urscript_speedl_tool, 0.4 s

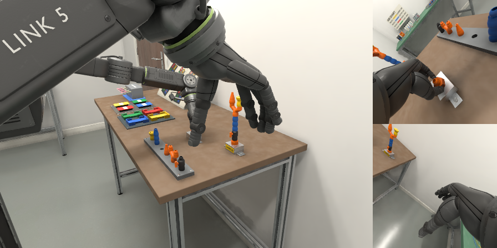R 49 127 292, 0 100 0, 89 0 45, 81, tips 13 -10 103, 18 89 104, 3 89 105, -11 90 102, -24 88 86. L 16 399 931, 1 100 0, -32 1 95, 10, tips 16 -25 104, 12 -57 105, 6 -38 53, -8 -36 47, -18 -35 43. Base. Camera 439, -2 37 93, 100 4 0

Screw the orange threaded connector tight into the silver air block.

speedl(in_tool([0.000, 0.000, 0.000, 0.00, 0.00, 0.00]), a=5) # right
rq_move(0) # right
set_thumb([0.000, 0.000, 0.000]) # right
set_index([0.000, 0.000, 0.000]) # right
set_middle([0.000, 0.000, 0.000]) # right
set_ring([0.000, 0.000, 0.000]) # right
set_little([0.000, 0.000, 0.000]) # right
speedl(in_tool([0.000, 0.000, 0.000, 0.00, 0.00, 0.00]), a=5) # left
rq_move(208) # left
set_thumb([0.004, 0.061, 0.021]) # left
set_index([-0.011, -0.065, 0.021]) # left
set_middle([0.000, 0.000, 0.000]) # left
set_ring([0.000, 0.000, 0.000]) # left
set_little([0.000, 0.000, 0.000]) # left
set_base([0.000, 0.000, 0.000])
